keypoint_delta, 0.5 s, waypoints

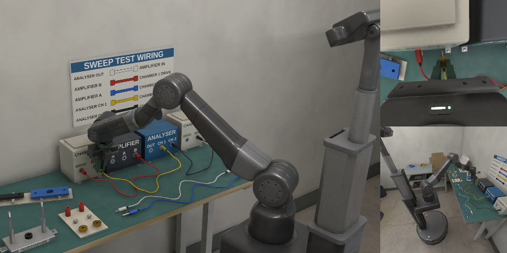R -319 931 1767, -18 96 23, 79 0 62, 12. Base. Camera 989, 1 39 92, 100 -4 0

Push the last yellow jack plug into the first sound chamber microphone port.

R488500516507500509489500495 B500500500
